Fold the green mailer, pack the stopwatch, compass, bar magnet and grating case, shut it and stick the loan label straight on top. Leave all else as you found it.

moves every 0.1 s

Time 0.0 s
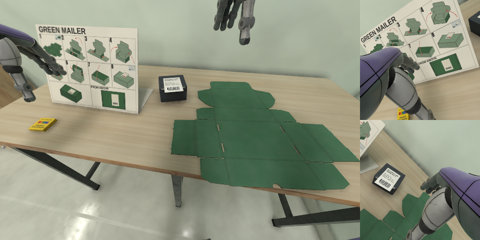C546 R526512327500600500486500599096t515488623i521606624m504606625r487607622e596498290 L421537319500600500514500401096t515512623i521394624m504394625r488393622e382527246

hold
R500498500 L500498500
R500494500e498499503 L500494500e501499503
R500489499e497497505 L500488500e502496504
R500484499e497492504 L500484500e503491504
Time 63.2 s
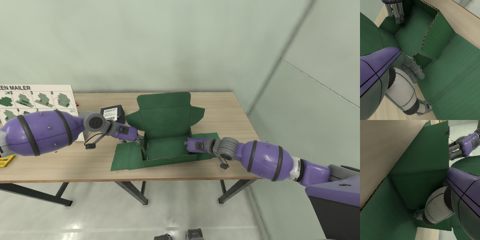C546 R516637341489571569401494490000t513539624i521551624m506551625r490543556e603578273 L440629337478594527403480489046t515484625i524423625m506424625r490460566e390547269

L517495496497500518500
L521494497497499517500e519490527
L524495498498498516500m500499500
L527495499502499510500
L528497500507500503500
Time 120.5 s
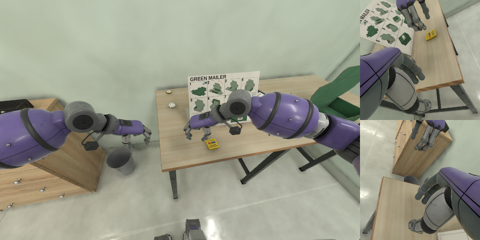C546 R519606328499600500403499524040t515519625i524574625m506575625r490540566e607556288 L460605320500600500413500450040t515480624i523426626m507425625r490460566e386551257

B504519475
B504521472
B505523469
B505525467
B505527464
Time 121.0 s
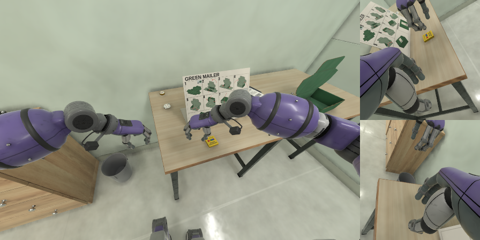C546 R519606328499600500403499524040t515519625i524574625m506575625r490540566e607556289 L460605320500600500413500450040t515480624i523426626m507425625r490460566e386551257

B506528461
B507530459
B507532457
B507534455
B507534454
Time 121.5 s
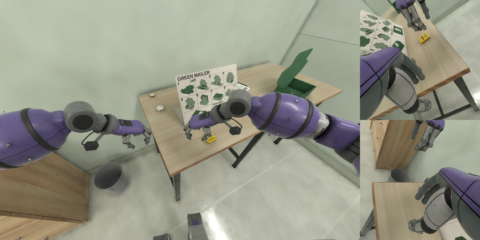C546 R519606328499600500403499524040t515519625i524574625m506575625r490540566e607556287 L460606320500600500413500450040t515480624i523426626m507425625r490460566e385551258

B508536452
B508537451
B508537450
B508537449
B509539447
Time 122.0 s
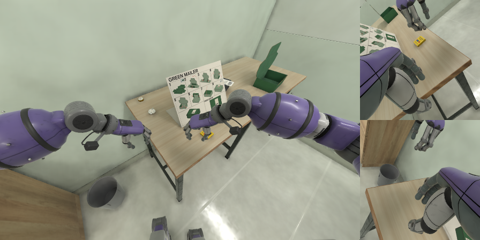C546 R519606328499600500403499524040t515519625i524574625m506575625r490540566e607556288 L460605320500600500413500450040t515480624i523426626m507425625r490460566e385551258

B509540447
B509539447
B509539446
B509539447
B508539448
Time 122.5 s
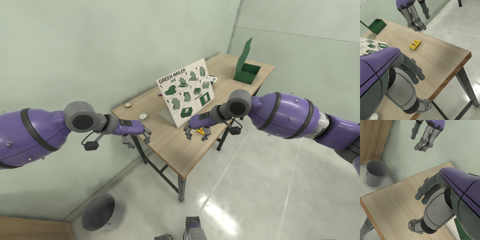C546 R519606328499600500403499524040t515519625i524574625m506575625r490540566e608556290 L460605320500600500413500450040t515480624i523426626m507425625r490460566e387551256

B508540447
B508539447
B509538448
B509537450
B508537451
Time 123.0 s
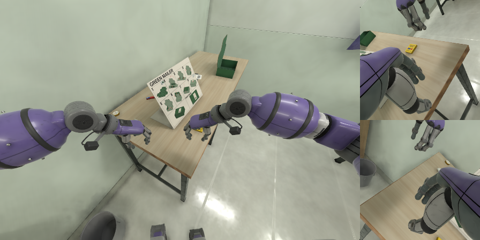C546 R519606328499600500403499524040t515519625i524574625m506575625r490540566e607556288 L460605320500600500413500450040t515480624i523426626m507425625r490460566e385551258

B507535453
B507533455
B507532456
B507531459
B506530460
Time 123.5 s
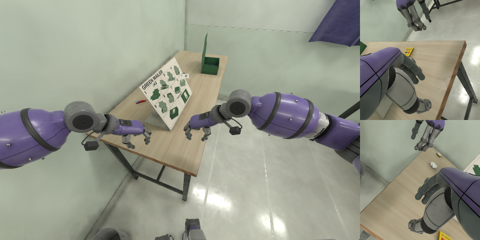C546 R519606328499600500403499524040t515519625i524574625m506575625r490540566e608556289 L460605320500600500413500450040t515480624i523426626m507425625r490460566e386551256

B506528462
B505526465
B505524467
B504523470
B504520473
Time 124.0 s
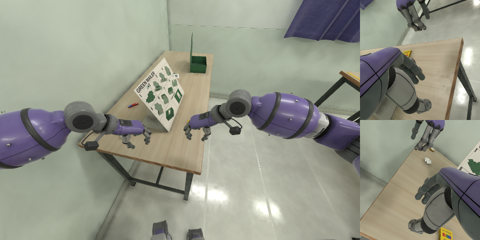C546 R519606328499600500403499524040t515519625i524574625m506575625r490540566e608556288 L460606320500600500413500450040t515480624i523426626m507425625r490460566e386551257

B504518476
B503516479
B502514482
B502511485
B502508488
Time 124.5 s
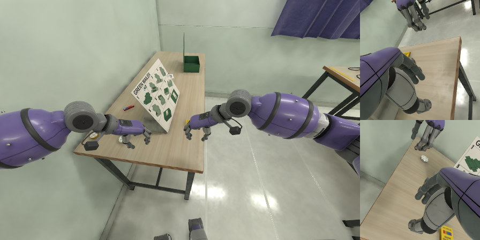C546 R519606329500600500403499524040t515519625i524574625m506575625r490540566e607556288 L460605320500600500413500450040t515480624i523426626m507425625r490460566e386551258

B501506492
B501504495
hold
hold
hold
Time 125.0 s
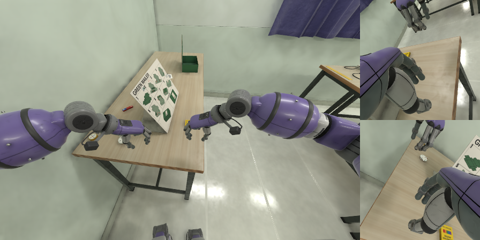C546 R519606328499600500403499524040t515519625i524574625m506575625r490540566e607556287 L460605320500600500413500450040t515480624i523426626m507425625r490460566e385551258

B500500499
B503502490
B507504476
B511506461
B514508449
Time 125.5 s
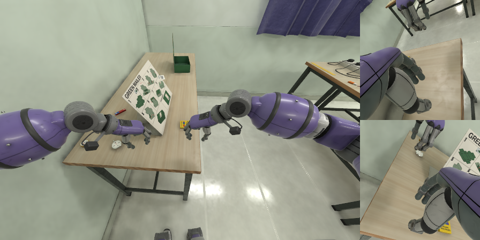C546 R519606328499600500403499524040t515519625i524574625m506575625r490540566e606556289 L460605320500600500413500450040t515480624i523426626m507425625r490460566e385551255

B517509438
B519510430
B519510429
B519510432
B517509438
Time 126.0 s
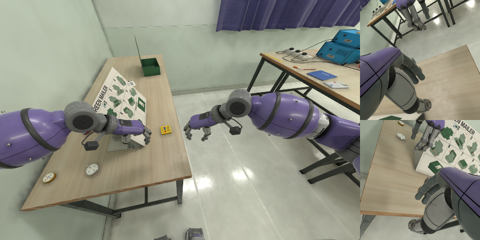C546 R519606328499600500403499524040t515519625i524574625m506575625r490540566e607556287 L460606320500600500413500450040t515480624i523426626m507425625r490460566e385551258

B514508447
B511506457
B508504473
B503502489
hold
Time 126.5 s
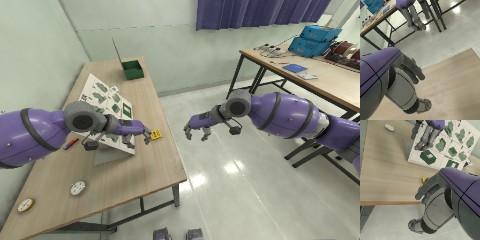C547 R519606328499600500403499524040t515519625i524574625m506575625r490540566e607556287 L460606320500600500413500450040t515480624i523426626m507425625r490460566e385551258

hold
hold
hold
hold
hold
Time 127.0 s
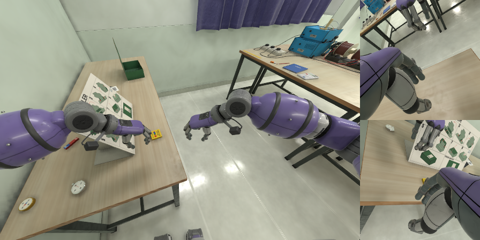C546 R519606328499600500403499524040t515519625i524574625m506575625r490540566e607556287 L460606320500600500413500450040t515480624i523426626m507425625r490460566e385551258

hold
Rt500495500i500505500m500505500 L491506490498493502500t500504500i500496500m500496500
Rt500489500i500511500m500511500 L481513480496485504500
Rt500484500i500516500m500515500 L478515475495482504500
Rt500486500i500514500m500514500 L478515476495482504500
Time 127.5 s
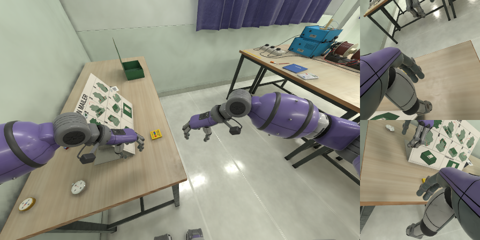C546 R519606329499600500403499524066t515506625i524588625m506587625r490540566e607556288 L452611312496600494426493433047t515484624i523422626m507422625r490460566e382550251

L478515476495483505500t500501500
L477516476495483505500
L477516476495483505500
L478515476495483505500
L478514478495483505500
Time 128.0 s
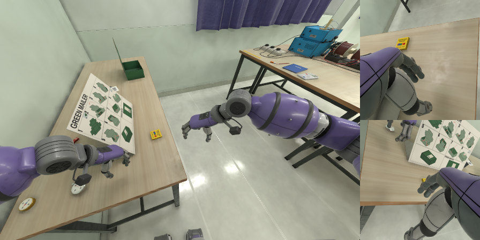C546 R519606328499600500403499524078t515500625i524593625m506593625r490540566e607556288 L441618299491598484450481416048t515485624i523422626m507422625r490460566e379547239

L477515479495482505500
L474513482496483504500
R498501501 L470511486496483503500
R489503506502496500500 L466508493496482502500
R480505512504493500500 L461506501497482502500
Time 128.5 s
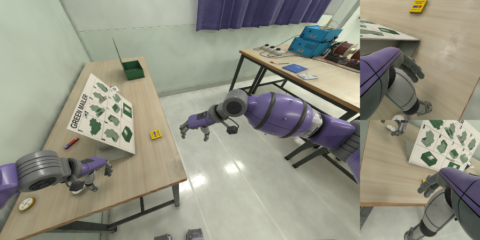C546 R516607330499600502402499520078t515500625i524593625m506593625r490540566e605557289 L423625290493596472485471405048t515485624i523422626m507422625r490460566e377542230

R476506515505491500500 L455503509499482501500
R475507515505491500500 L451500514499482500500
R475507514505492501500 L450499516499482500500
R475507514505491501500 L449499516500481500500
R476507514505491501500 L449499516500481500500
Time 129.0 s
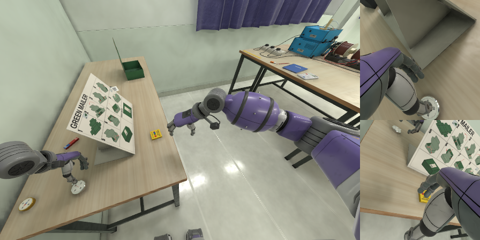C546 R502610338497599510400497503078t515500625i524593625m506593625r490540566e593563298 L397625298504595470519470407048t515485624i523422626m507422625r490460566e376538226

R475507514505491500500 L448499517500481500500
R475507514505491500500 L450498518501482500500
R475506515505492501500 L453498518501482501500
R476506515505492501500 L459498521502482502500
R476507514505491500500 L466499525503483503500
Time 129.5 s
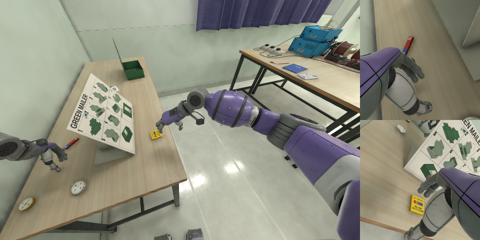C546 R488614347494598518401497486078t515500625i524593625m506593625r490540566e578566304 L372624308513596475550471418048t515485624i523422626m507422625r490460566e377541230

R475507514505491500500 L472498529505483505500e503509521
R476507514505492501500 L477497531506483506500
R476506514505492501500 L481497534507484507500
R476507514505491500500 L484498535507484507500
R476507515505491500500 L484498535507484507500
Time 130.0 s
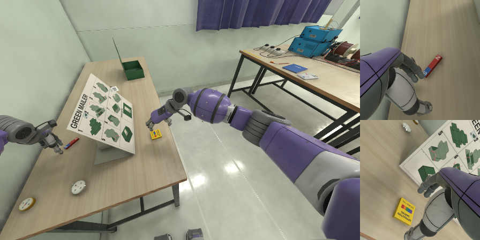C546 R476618354490596525404498471078t515500625i524593625m506593625r490540566e562567309 L361623325510599488573484434048t515485624i523422626m507422625r490460566e379547243

R476507515505492501500 L484498535507484507500
R475506514505492501500 L485497536507484508500
R477506513505492500500 L486497534506485507500
R487504508503495500500 L492498521504491505500
L498500508
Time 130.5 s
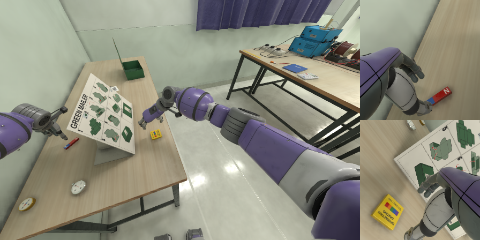C546 R464621361486594530409500458078t515500625i524593625m506593625r490540566e546566310 L353622341501600500589499455048t515485624i523422626m507422625r490460566e386553258

R500500500
R500500499501500500500
hold
hold
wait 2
R500499500
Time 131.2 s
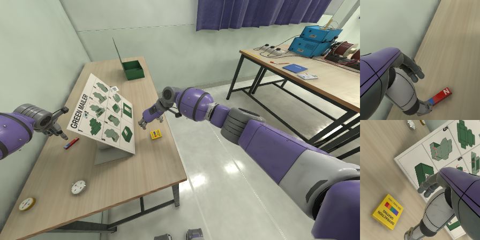C546 R464621361486594531409500458078t515500625i524593625m506593625r490540566e546566310 L353622342500600500589500454048t515485624i523422626m507422625r490460566e386553258

R500499501
R500499501
hold
hold
R504517495500502500500 L499516501500496500500
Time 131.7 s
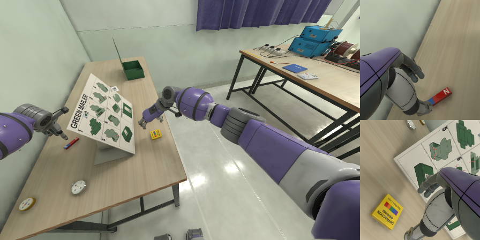C546 R464621361486594531409500458078t515500625i524593625m506593625r490540566e546566311 L352622342500600500589500455048t515485624i523422626m507422625r490460566e386553258

R507533490500503501500e509516493 L499532502500493500500
R506535492499502502500 L501533502500495500500
R503526497499501502500 L500524501
R500521499499501503500 L500519500
R500518500499500503500 L500517500
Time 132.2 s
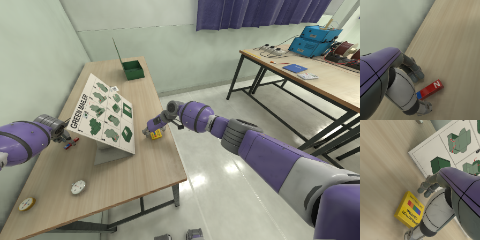C546 R466636358484594530408496461078t515500625i524593625m506593625r490540566e546573306 L352636342500600500592500461048t515485624i523422626m507422625r490460566e392561264

R501511500499500502500 L500510500
hold
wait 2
Rt500501500i500496500m500497500 Lt500497500i500503500m500503500
Rt500504500i500494500m500495500 Lt500495500i500506500m500505500
Ri500494500m500495500 Lt500495500m500505500
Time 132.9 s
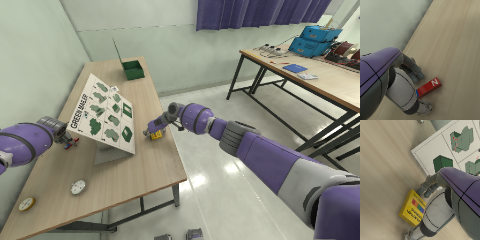C546 R467639358482594529408495461074t515501625i524590625m506591625r490540566e545575305 L352639342500600500592500461043t515482624i523425626m507424625r490460566e393562264

Rt500504500i500494500m500495500 Lt500495500i500506500m500505500
Rt501504500i500494500m500495500 Lt500496500i500506500m500505500
Rt501504500i500494500m500495500 Lt500496500i500506500m500505500
Rt501504500i500495500m500495500 Lt500496500i500506500m500505500
Rt500504500i500495500m500495500 Lt500495500i500506500m500505500
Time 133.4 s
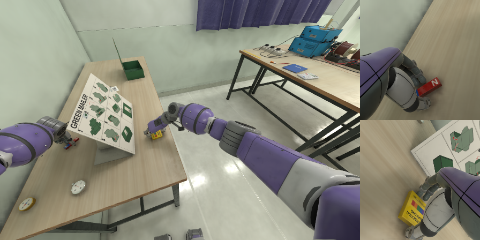C546 R467639358482594529408495461061t515506624i524581625m506583625r490540566e545575305 L352639342500600500592500461028t515476625i523434626m507432625r490460566e393562264

Rt500505500i500495500m500495500 Lt500495500i500506500m500505500
Ri500495500m500495500 Lt500495500i500506500m500506500
Rt501500500i499500500m500495500 Lt500495500i500506500m500506500
Ri500501500m500498500 Lt500495500i500507500m500506500
Rt501508500i500497500m500498499 Lt500497500i500502500m500506500
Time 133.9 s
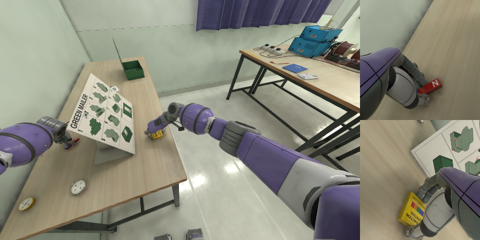C546 R466638358482594529408495461056t515507624i524578625m506577626r490540566e545575305 L352639342500600500592500461014t515470625i524442627m507441626r490460566e393562264

Rt501517499i500493499m500495498r500500497 Lt500500499i500501499m500506500
Rt501522498i499490499m500492498 Lt500491497i499507497m499503498r500500499
Rt501520498r500500497 Lt501483495i498510497m499505496r500500497
Rt501520497i499488498m500491498r500500497 Lt502477493i498511496m499507495
R500501501t501520498m500492499 Lr500500497
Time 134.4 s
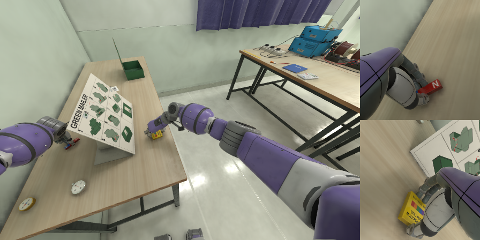C546 R466638358482594529408494461051t515511624i524578626m506576624r490540562e545575305 L352639342500600500592500461011t514469624i524444626m506442625r490460564e393562264

Rr500500497 Li498511496r500500497
Lt503480493
Rr500501497 Lr500500497
R500502500 L500501500
Lr500499497
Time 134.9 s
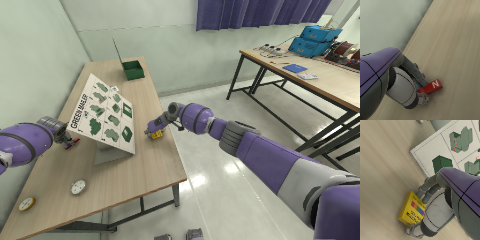C546 R466638358482594529408494461051t515510624i524578625m506576625r490541558e545575305 L352639342500600500592500461011t515469624i524444626m506442625r490460560e393562264

Rr500501498
hold
Lr500499498
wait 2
R500489501 L500481499e490487494
R501476500 L502463496499502499500
